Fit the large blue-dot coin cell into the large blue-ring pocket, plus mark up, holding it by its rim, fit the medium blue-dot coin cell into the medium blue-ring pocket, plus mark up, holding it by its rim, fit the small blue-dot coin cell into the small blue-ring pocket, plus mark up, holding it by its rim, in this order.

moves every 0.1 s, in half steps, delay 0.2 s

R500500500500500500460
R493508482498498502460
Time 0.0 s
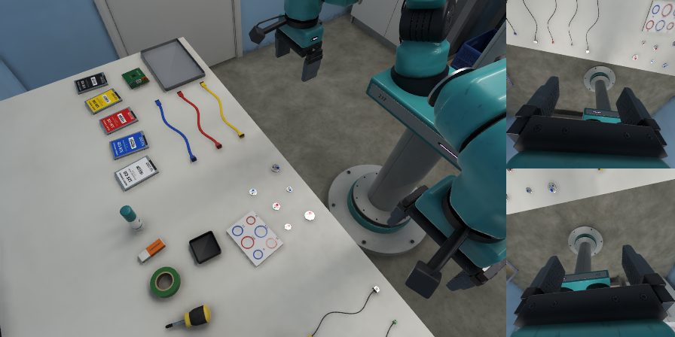C557 R525619399500600500447500585094 L561606284500600500446500584094

R483520451498496504460
R474538428498494506460
R470552418496492506465
R470562420494492506500
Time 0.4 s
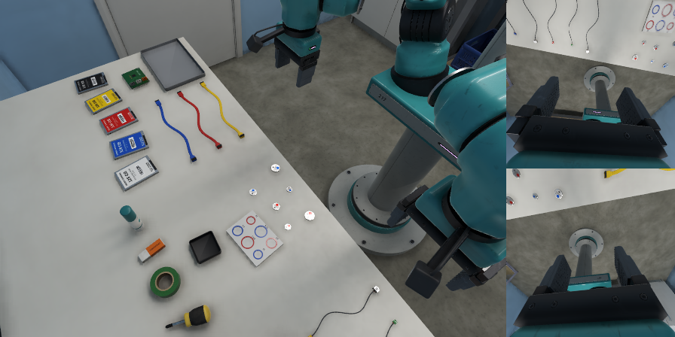C557 R523622392498600498445500584067 L561606284500600500446500584094

R472572424494494508500
R474580430496494508500
R477584437496492508500
R479592447494492508500
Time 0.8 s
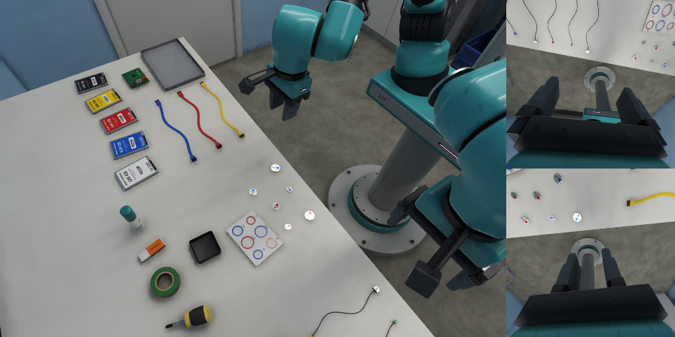C557 R517637375493600495441500580037 L561606284500600500446500584094

R482598455494494506500
R488592467496494506500
R491582477496494508500
R495562490496494506500
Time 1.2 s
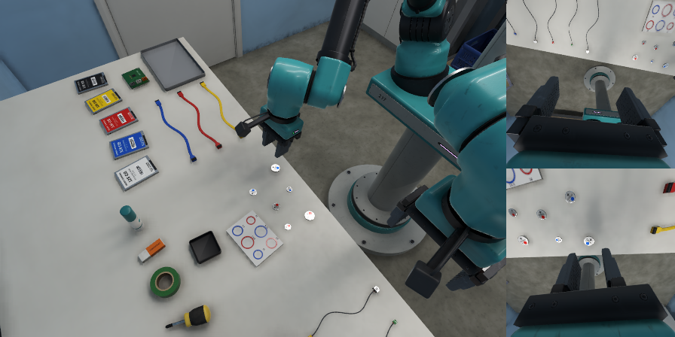C557 R513657363490599491436500577037 L561606284500600500446500584094

R500538496496496504500
R500518498
hold
hold
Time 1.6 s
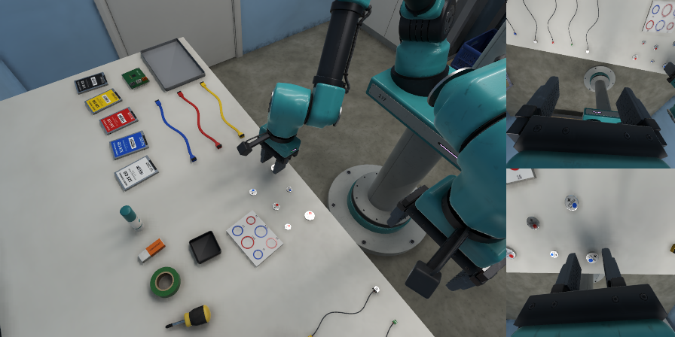C557 R512669361486598488434500575037 L561606284500600500446500584094

R500502502
R498512500
R496524498
R498526498
R500520500
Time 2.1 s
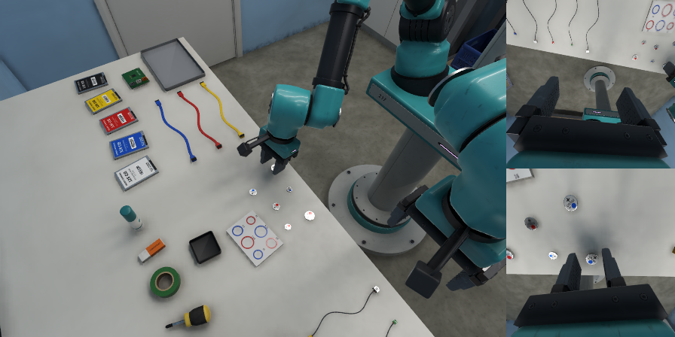C557 R512670361486598488434500575037 L561606284500600500446500584094

R500514500
R500512500
R500508500
R500506500
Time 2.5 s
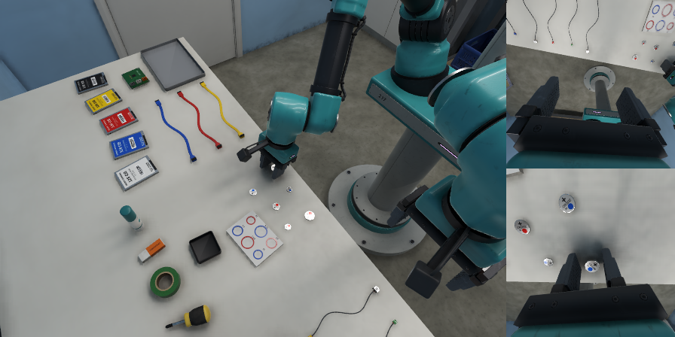C557 R512675361486598488434500575037 L561606284500600500446500584094

R500504500
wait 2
R500500500
R500496502
hold
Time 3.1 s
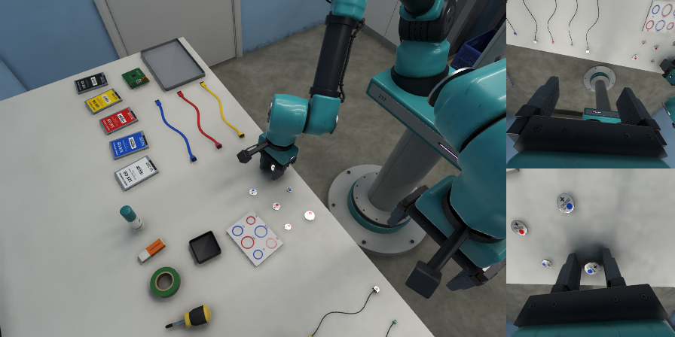C557 R511676361486598488434500575037 L561606284500600500446500584094

hold
hold
R500500500500500500481
hold
hold
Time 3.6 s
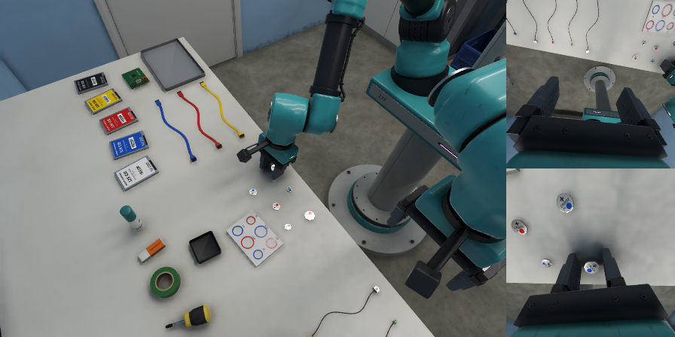C557 R511675361486598488434500575037 L561606284500600500446500584094

hold
hold
hold
R500500500500500500494
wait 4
R500490498
R500478494
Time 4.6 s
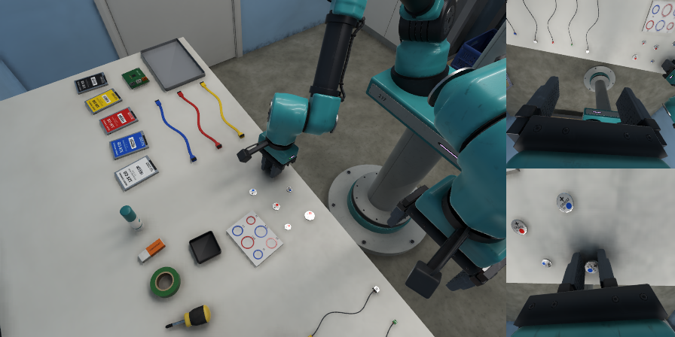C557 R511675361486598488434500575024 L561606284500600500446500584094

R495470476
R487470451
R482480427
R481488411
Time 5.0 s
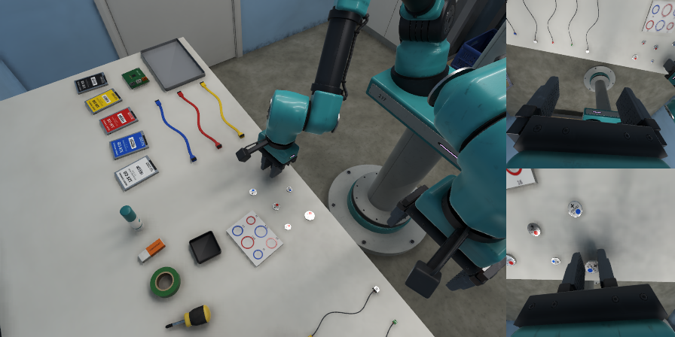C557 R511670357486598488434500575024 L561606284500600500446500584094

R479494405500500502500
R479498405
R477504405
R479508407
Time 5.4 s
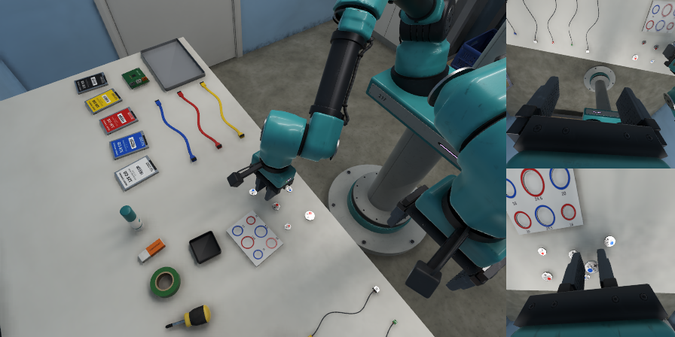C557 R507668338486598488434500575024 L561606284500600500446500584094

R483512417
R486516433
R490514459
R495512480
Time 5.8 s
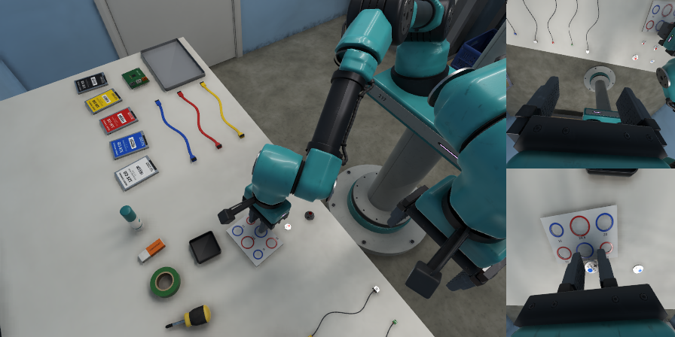C557 R503670318486598488434500575024 L561607284500600500446500584094

R496506492
R500506498
hold
hold
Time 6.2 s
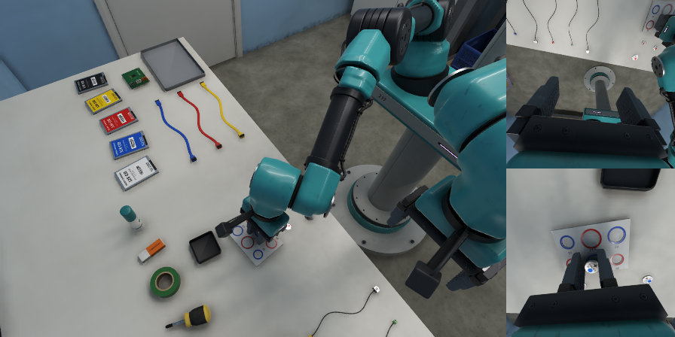C557 R502672314486598488434500575024 L561606284500600500446500584094

hold
R494504502
R490508503
R494510504
R498506500
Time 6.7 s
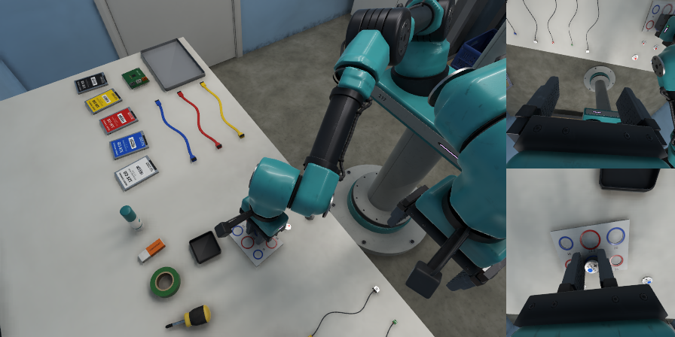C557 R501673314486598488434500575024 L561606284500600500446500584094

R500504500
R500504500
hold
hold
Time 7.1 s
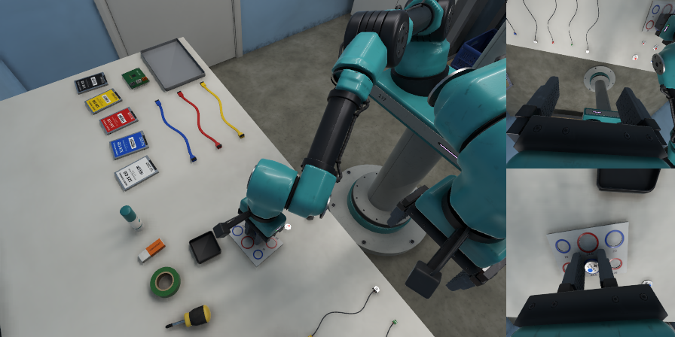C557 R501674315486598488434500575024 L561606284500600500446500584094

R500500500500500500510
R500500500500500500505
hold
hold
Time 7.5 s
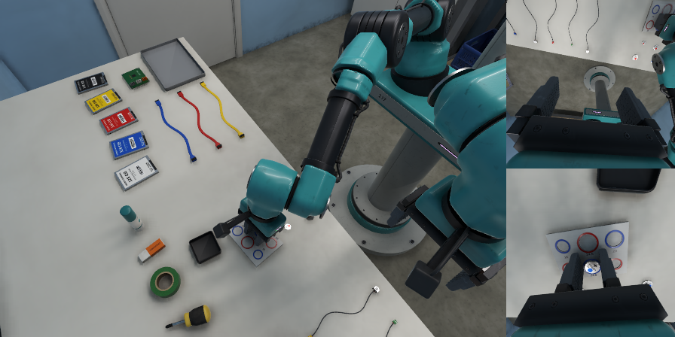C557 R501674315486598488434500575033 L561606284500600500446500584094

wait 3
R500490500
R500476500
R500466500
R500464500
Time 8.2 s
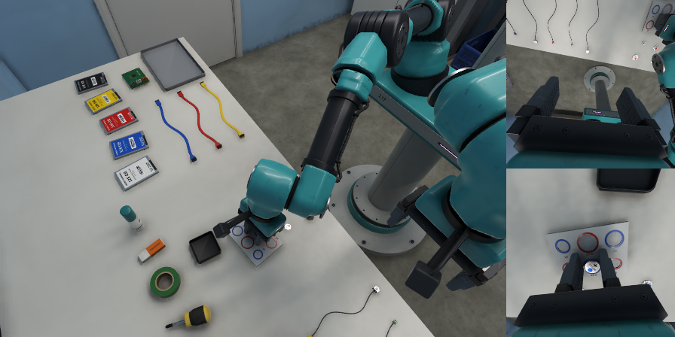C557 R501673315486598488434500575029 L561607284500600500446500584094

R500476500
hold
hold
R497474520500500500540 L500500500500500500460
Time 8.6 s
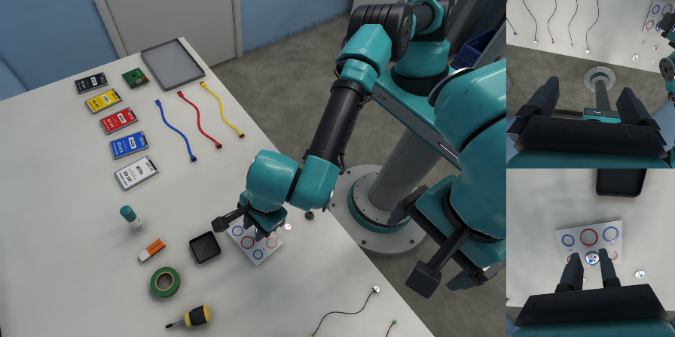C557 R501666315486598487434500575029 L561606284500600500446500584094

R494448542500500500540 L500500500500500500460
R488440567500500500540 L500500500500500500460
R485452585500500500540 L496502504500500500460
R482456599500500500540 L477506525498498502462
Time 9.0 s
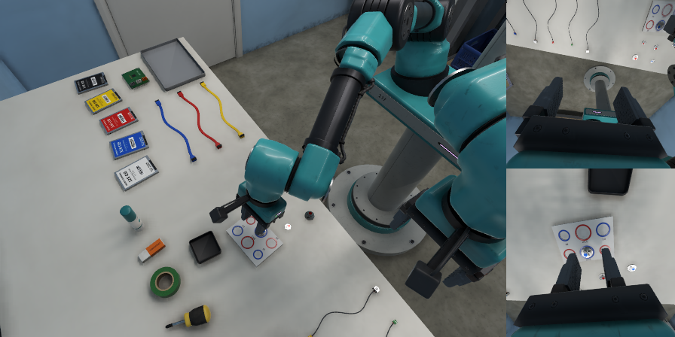C557 R500661319485598487434500575041 L561606284500600500446500584079

R482462601500500498535 L454512543498496504500
R482468601 L437520559498496504500
R484472603 L428526568496496504500
R482472605 L424532572496498504500
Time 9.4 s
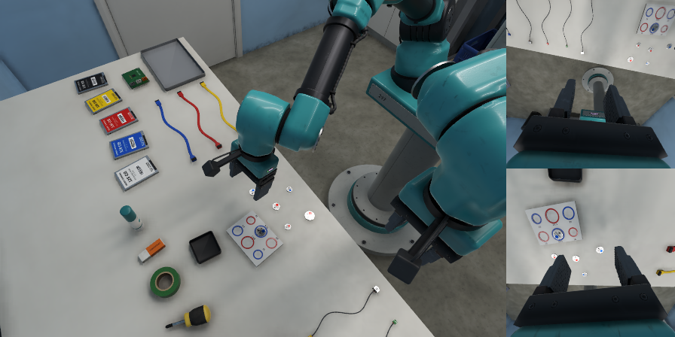C557 R496651340486598487434500575077 L555608289498600499445500583043

R482474605 L426534570498496506500
R482478605 L428538568498496506500
R482478605 L428542568498496504500
R482480605 L428548566498496504500
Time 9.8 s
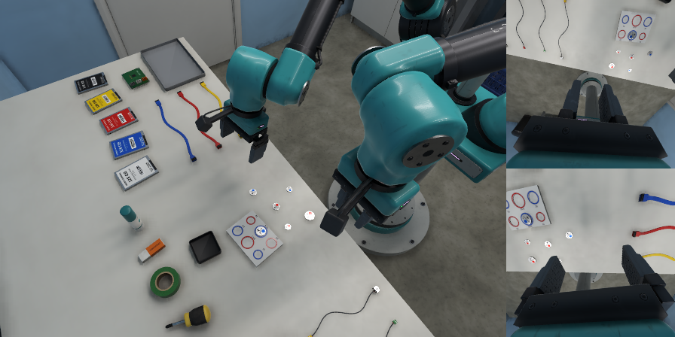C557 R492645363486598487434500575094 L539615303495600497442500582032

R482482603 L432552562496496506500
R482482605 L434554562496498506500
R484484605 L437558561498498504500
R482486605 L439562559498496504500
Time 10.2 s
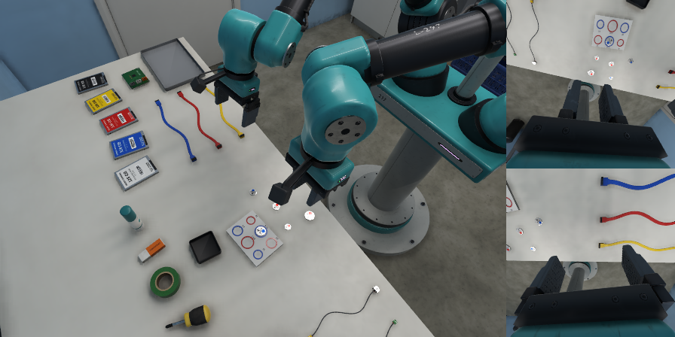C557 R487641386486598487434500575094 L523625318492600494440500580032

R482486603 L439568557498496506500
R485488593 L443574553496496506500
R488492573 L449578547496496504500
R491496552 L454586543498496504500
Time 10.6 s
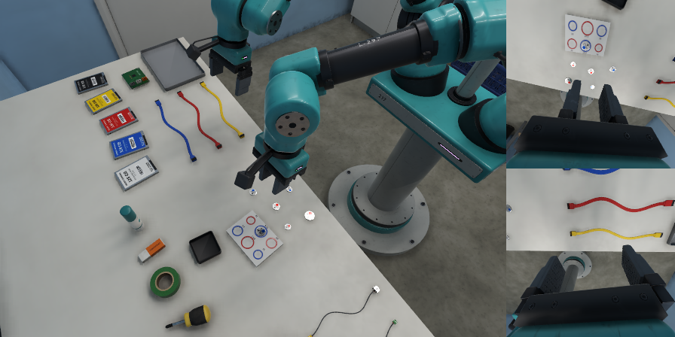C557 R483637410486598487434500575094 L509639331490599491438500578032

R494496528 L462586534498496506500
R497498512 L473582523498496506500
L483572515498498506500
L494552506498498504500
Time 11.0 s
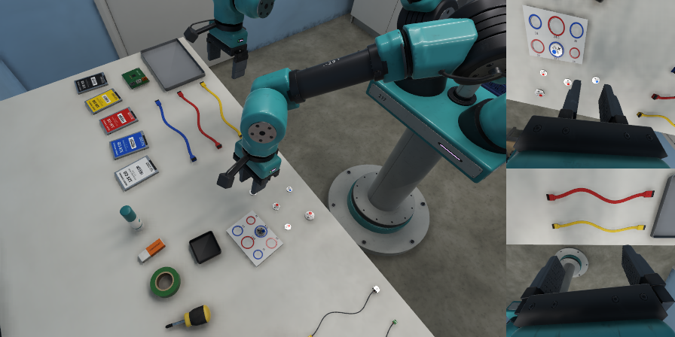C557 R481636421486598487434500575094 L498657340487598488435500576032

L498530502498498502500
L500510500
L500504500
L500500500
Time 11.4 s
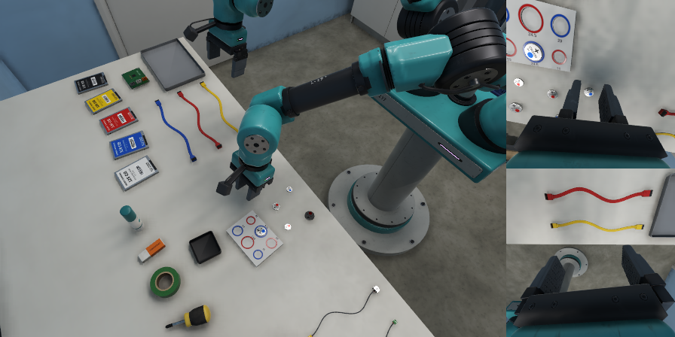C557 R481636422486598488434500575094 L496669342485598486434500575032

hold
L500502502
L502512504
L506522506
L504524504
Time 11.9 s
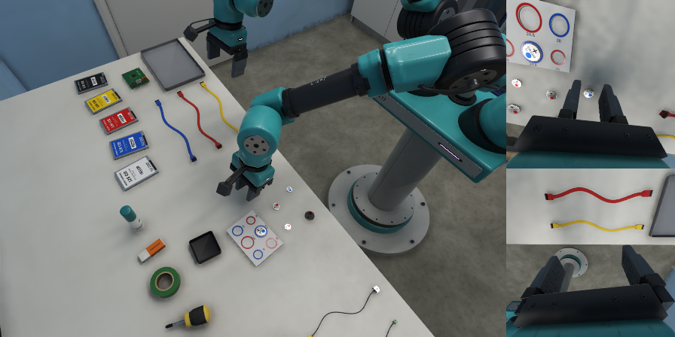C557 R481636422486598488434500575094 L496670342484598486434500575032

L502520502
L500516500
L500512500
L500508500
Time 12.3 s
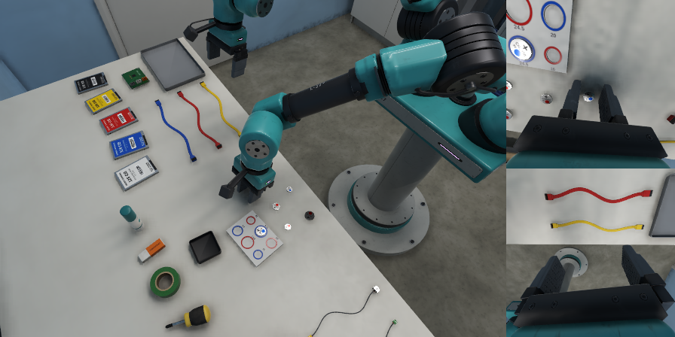C557 R481636422486598488434500575094 L497675343485598486434500575032

L500504500
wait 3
L500498500
hold
hold
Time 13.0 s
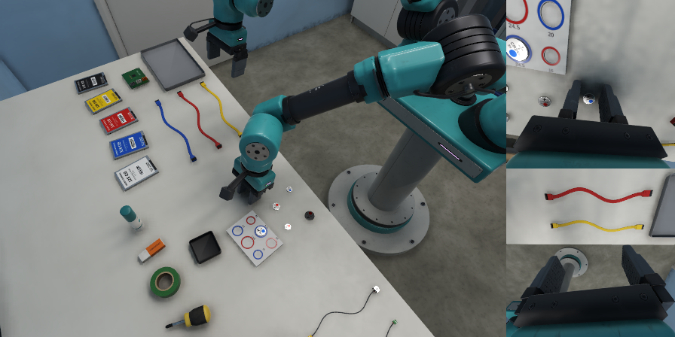C557 R481636422486598488434500575094 L497676343485598486434500575032

hold
L500500500500500500481
hold
hold
hold
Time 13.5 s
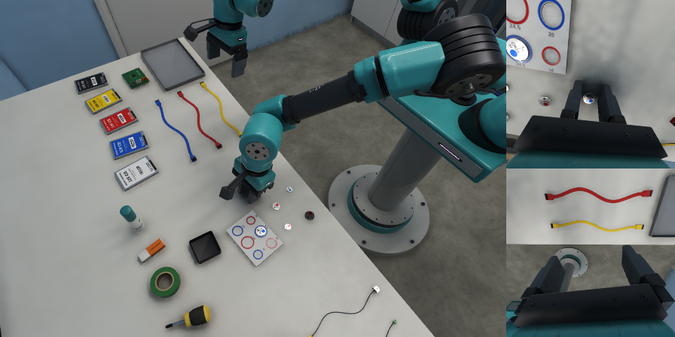C557 R481636422486598488434500575094 L497676343485598486434500575024

hold
L500500500500500500494
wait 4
L500490500
L498478496
L489466473
L481466447
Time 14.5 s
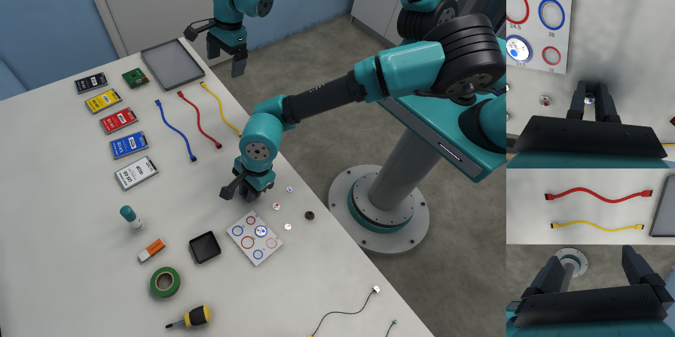C557 R481636422486598488434500575094 L497675343485598486434500575019

L474478420
L469492406
L471508410
L476516429
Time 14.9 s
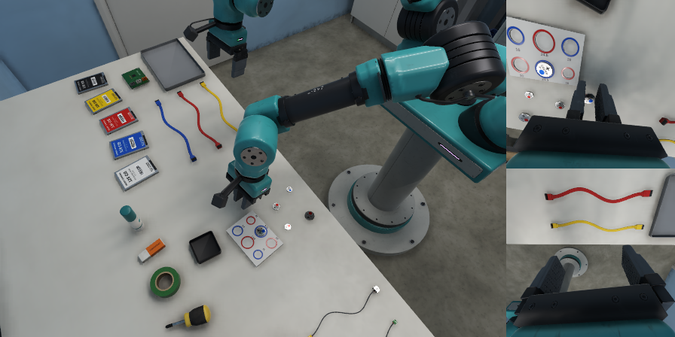C557 R481636422486598488434500575094 L493668332485598486434500575019

L484518455
L491516479
L496510494
L500506498
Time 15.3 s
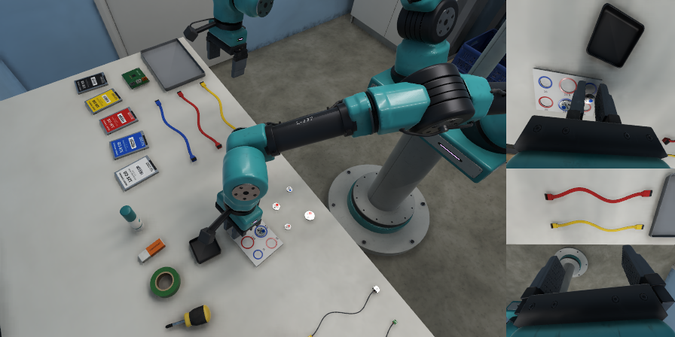C557 R481636422486598488434500575094 L489671316485598487434500575019

hold
L500502500
hold
L500500500
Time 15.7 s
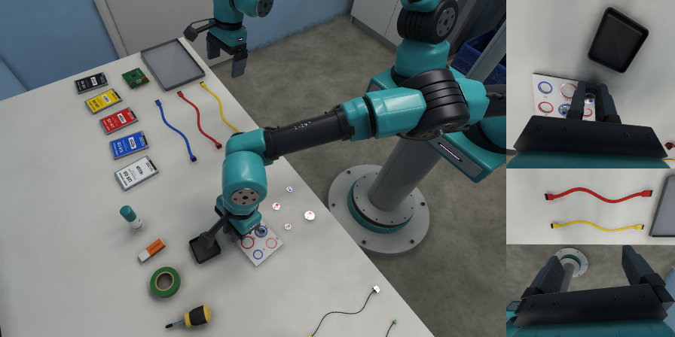C557 R481636422486598488434500575094 L488673316485598486434500575019

hold
L496504502
L494506502
L496508502
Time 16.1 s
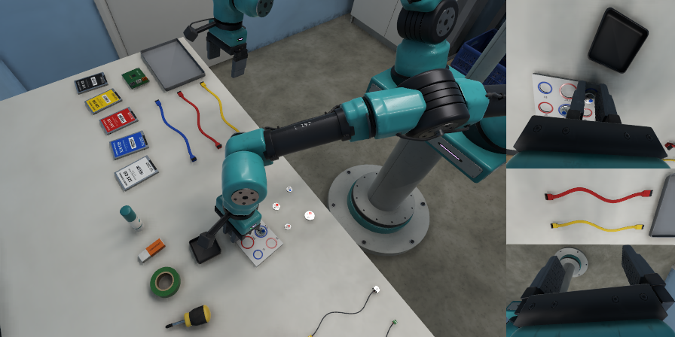C557 R481636422486598488434500575094 L488673316485598486434500575019

L500506500
L500506500
hold
L500502500
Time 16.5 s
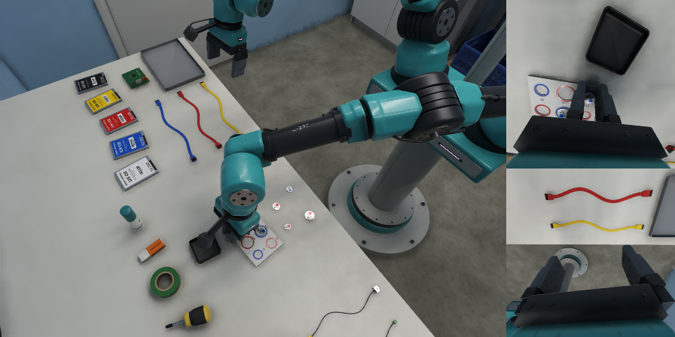C557 R481636422486598488434500575094 L487674316485598486434500575019

hold
hold
L500500500500500500510
L500500500500500500505
hold
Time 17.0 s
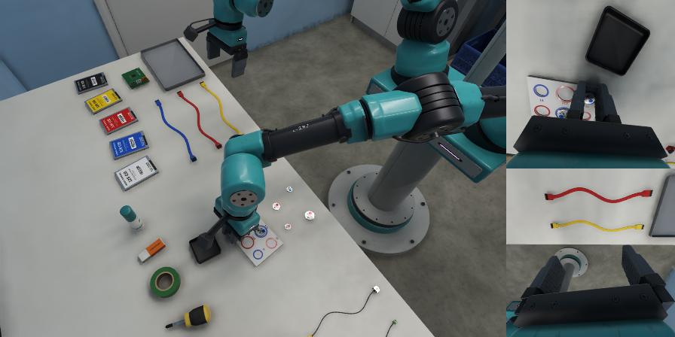C557 R481636422486598488434500575094 L487675316485598486434500575019

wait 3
L500490500500500500504
L502480502
L517474517
L536476532
